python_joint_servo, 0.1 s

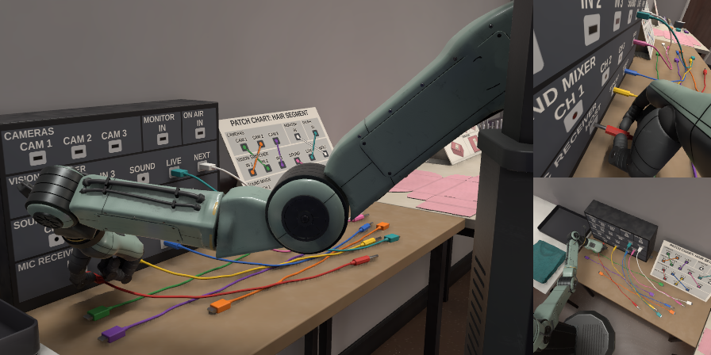R joints -90 41 56 -44 -95 125, 249 673 812, 22 37 -90, 86 -52 0, 0, tips 24 41 128, 24 67 132, 8 54 76, -13 52 67. Torso joints 580. Base. Camera -597 243 1205, 96 15 -22, 16 -99 0
arm.servo_j([-1.564, 0.710, 0.970, -0.768, -1.660, 2.179])
arm.gripper.move(0.000)
arm.move_thumb(0.024, 0.041, 0.128)
arm.move_index(0.024, 0.067, 0.132)
arm.move_middle(0.008, 0.054, 0.076)
arm.move_ring(-0.013, 0.052, 0.067)
torso.move(0.580)
base.move(0.000, 0.000, 0.000)

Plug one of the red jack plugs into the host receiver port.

arm.servo_j([-1.563, 0.715, 0.961, -0.767, -1.656, 2.181])
arm.move_thumb(0.025, 0.047, 0.126)
arm.move_index(0.026, 0.061, 0.128)
